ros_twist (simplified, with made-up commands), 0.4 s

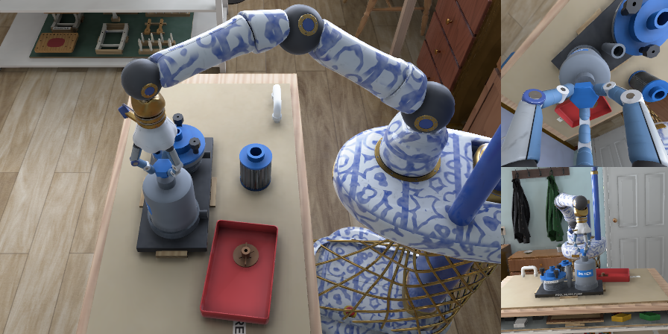R 609 220 1048, 0 0 -100, -82 -57 0, 33, tips 0 -25 146, 21 12 146, -22 13 146. Base. Camera 268 817 1874, 14 -60 -78, -97 -23 0

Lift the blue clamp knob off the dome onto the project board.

twist: {linear: {x: 0.000, y: -0.001, z: 0.005}, angular: {x: 0.00, y: 0.00, z: 0.05}}
gripper: {position: 0.018}
thumb: {thumb_x: 0.000, thumb_y: 0.000, thumb_z: 0.000}
index: {index_x: 0.000, index_y: 0.000, index_z: 0.000}
middle: {middle_x: 0.000, middle_y: 0.000, middle_z: 0.000}
cmd_vel: {linear: {x: 0.000, y: 0.000}, angular: {z: 0.000}}
